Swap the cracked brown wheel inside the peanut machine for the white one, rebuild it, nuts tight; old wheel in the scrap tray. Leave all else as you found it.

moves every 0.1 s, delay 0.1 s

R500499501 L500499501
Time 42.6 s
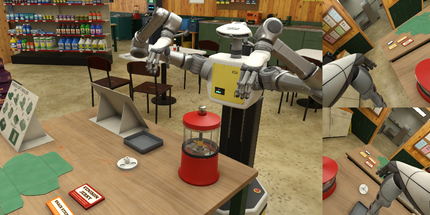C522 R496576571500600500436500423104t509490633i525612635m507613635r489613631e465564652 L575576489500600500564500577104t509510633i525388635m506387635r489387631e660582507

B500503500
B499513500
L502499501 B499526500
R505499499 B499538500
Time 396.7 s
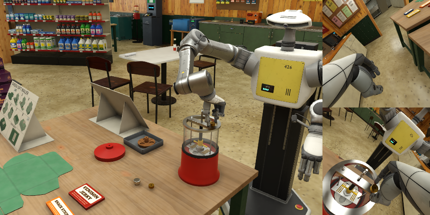C522 R551621517501600499558500581019t514526634i516575635m507547576r489545567e537546575 L624644455500600500550500587030t515473634i525427635m507426635r489456571e722564468

R500499501501444501500m500500502r500498504e527491476
R500499501501443502500t500501500m500500502
R500498502501443502500
R500498502500443502500
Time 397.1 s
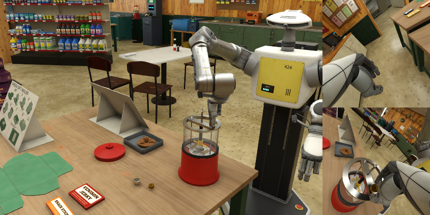C522 R551621517501600500483500598019t515526634i516575635m507546579r489543571e546541569 L624644455500600500550500587030t515473634i525427635m507426635r489456571e722564468

R500498501500443501500m500501501e511476504
R499499501500444501500
R500498501500444501500
R500498501499443501500
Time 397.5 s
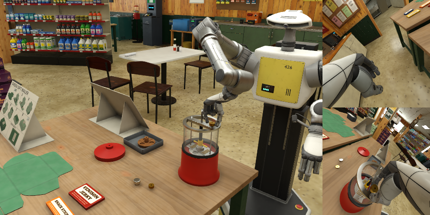C522 R550621517500600501423500564019t515526634i516575635m507547580r489543571e548533572 L624644455500600500550500587030t515473634i525427635m507426635r489456571e722564468

R500498501499443500500e490481526
R500499501500443500500
R501499501500444500500
R501499501499444500500
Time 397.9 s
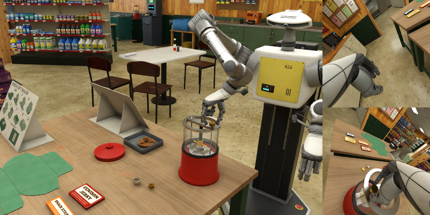C522 R550621516500600501401500489019t515526634i516575635m507547580r489543571e544525582 L624644455500600500550500587030t515473634i525427635m507426635r489456571e722564468

R501498502499444499500e472501546
R501499502499444499500
R501499502499445499500
R501499503499449499500e473518541
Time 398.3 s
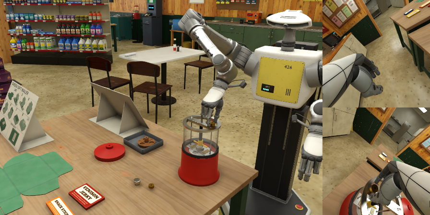C522 R551621516499600502445501416019t515526634i516575635m507547580r489543571e530527604 L624644455500600500550500587030t515473634i525427635m507426635r489456571e722564468

R499498502498465499500
R499498501498484499500
hold
hold
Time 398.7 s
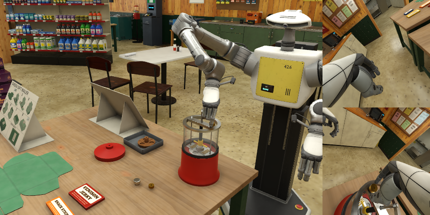C522 R550621516499600500474500403019t515526634i516575635m507547580r489543571e526530612 L624644455500600500550500587030t515473634i525427635m507426635r489456571e722564468

hold
hold
Rt500502500
Rt501505500i500496500
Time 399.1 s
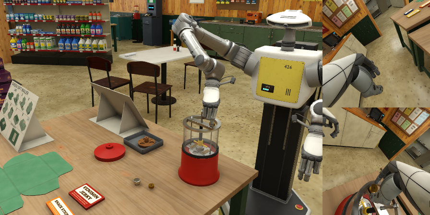C522 R550621516500600500474500403018t515527634i516575635m507547580r489543571e526530612 L624644455500600500550500587030t515473634i525427635m507426635r489456571e722564468

Rt501505500
Rt501505500i500496500
Rt500499500i500496500
Rt500499500i500496500
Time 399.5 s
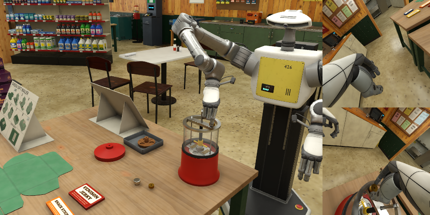C522 R551621517500600500474500403013t515531635i517571635m507547580r489543571e526530612 L624644455500600500550500587030t515473634i525427635m507426635r489456571e722564468

Rt500501499i500498500
Rt501508498i501495498
Rt501514497i501490497m500500497r500500497
Rt501514497
R501499501500502500500t501513497i501490497m500500496r500500497
R502500501500517499500t501512497m500500497r500500497e502502489
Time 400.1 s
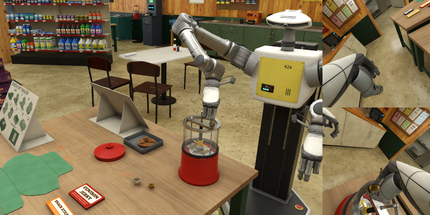C522 R550621517500600500474500403010t516532634i516569635m507547577r489543568e526530612 L624644455500600500550500587030t515473634i525427635m507426635r489456571e722564468

R502500501500537499500t501513497i502489497m500500497r500500497
R502500500500551500500t501515496i502486496m500500497r500500497
R502499500500556501500t501516495i503485495m500500497r500501497
R502500500500557501500t501516495m500500497r500501497
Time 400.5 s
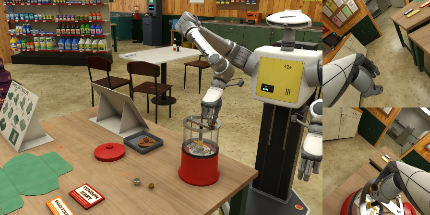C522 R551621517501600500422501438009t516533634i517569635m507548573r489544564e532527599 L624644455500600500550500587030t515473634i525427635m507426635r489456571e721564468

R501500500500557501500t501516495m500500497r500501497
R501499500501557501500t501516495m500500497r500501498e529505451
R501500500501557501500t501516495m500500497r500501498
R501500501501557501500t501517495i501486496m500501498r500501499e524511461
